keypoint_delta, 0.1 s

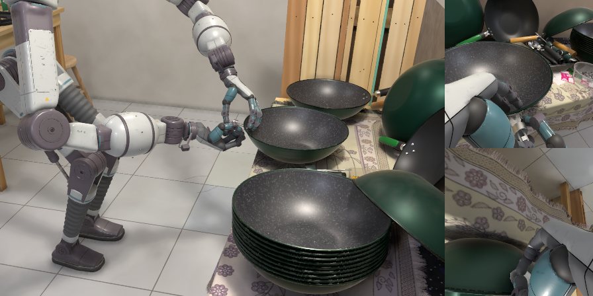R 85 716 1525, 91 -42 1, 38 82 42, 0, tips 24 46 133, 28 68 136, 9 56 79. L 57 695 1551, -25 81 -53, -95 -10 29, 69, tips 27 -29 153, 35 -115 155, 4 -122 155. Base. Camera 1347, 1 46 89, 100 -2 0

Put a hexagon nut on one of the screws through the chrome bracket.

R502499500498496497502504501t501504498i501496498m500500500 L501501500513500495484498504t500496500i493502500m503504500 B500500500
